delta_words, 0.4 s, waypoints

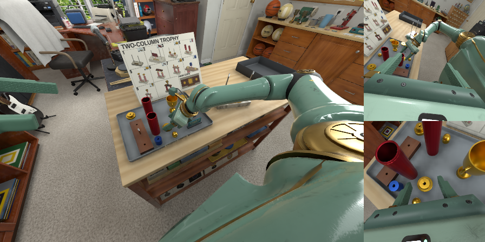R -59 410 349, -62 76 17, 26 0 96, 66. L -233 129 153, 84 37 39, 47 -15 -87, 110. Camera 456, 0 76 65, 100 0 0

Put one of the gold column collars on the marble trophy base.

R left 9 down 24 near 1 tipaway 0 L right 0
